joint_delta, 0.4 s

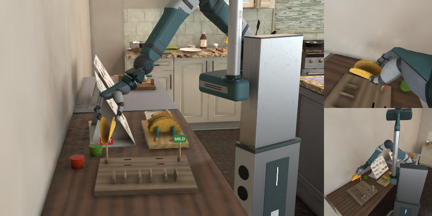R joints -90 43 99 -9 46, 20 668 206, -44 30 -85, 57 82 0, 36, tips 15 21 125, 21 73 126, 4 71 125. Torso joints 807. Base. Camera -1263 1253 597, 82 -51 -25, -53 -85 -1

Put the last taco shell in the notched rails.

R574428520558499485t499503499i501497499m500499500 B500500500
